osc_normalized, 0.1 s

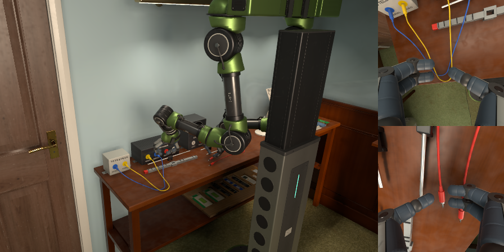R 415 -72 24, 4 2 -100, -96 -26 -4, 20, tips 0 -19 130, 12 19 131, -12 18 131. L 377 301 157, 35 15 -92, -29 -92 -26, 21, tips 0 20 130, 12 -18 131, -12 -18 131. Base. Camera -716 1005 820, 73 -58 -37, -61 -79 2

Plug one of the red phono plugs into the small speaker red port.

[0.001, 0.007, -0.007, 0.000, 0.000, 0.000, 0.67, 0.000, 0.000, 0.000, 0.000, 0.000, 0.000, 0.000, 0.000, 0.000, 0.000, 0.000, 0.000, 0.000, 0.000, 0.000, 0.68, 0.000, 0.000, 0.000, 0.000, 0.000, 0.000, 0.000, 0.000, 0.000, 0.000, 0.000, 0.000]
